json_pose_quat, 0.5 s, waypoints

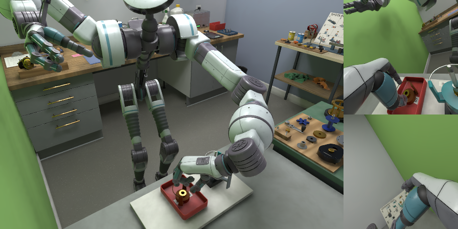R 595 -349 518, 57 73 -38, 82 -54 19, 119, tips 21 -14 152, 30 130 154, 6 130 155. L 770 -89 90, -15 -22 -96, 54 80 -27, 21, tips 21 -29 153, 23 -87 155, 9 -54 93. Base. Camera 1271 -335 735, -78 31 -54, 37 93 0
{"right": {"position": [0.595, -0.349, 0.518], "rotation": [0.190, -0.707, -0.439, -0.521], "gripper": 0.119, "thumb": [0.021, -0.014, 0.152], "index": [0.030, 0.130, 0.154], "middle": [0.006, 0.130, 0.155]}, "left": {"position": [0.770, -0.089, 0.090], "rotation": [0.041, -0.292, -0.947, 0.129], "gripper": 0.021, "thumb": [0.021, -0.029, 0.153], "index": [0.023, -0.087, 0.155], "middle": [0.009, -0.054, 0.093]}, "base": [0.000, 0.000, 0.000]}

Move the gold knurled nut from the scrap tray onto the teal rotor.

{"left": {"position": [0.770, -0.091, 0.053], "rotation": [0.039, -0.282, -0.950, 0.127], "gripper": 0.020, "thumb": [0.021, -0.031, 0.153]}}
